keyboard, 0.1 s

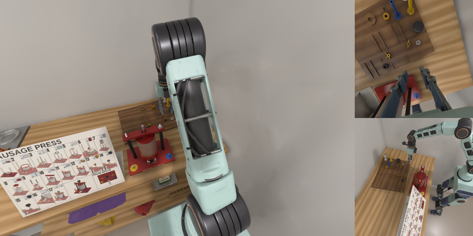R -61 525 598, 0 100 2, 97 0 26, 40. Base. Camera 709, 0 70 71, 100 0 0

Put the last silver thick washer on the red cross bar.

> d3 f18 w14
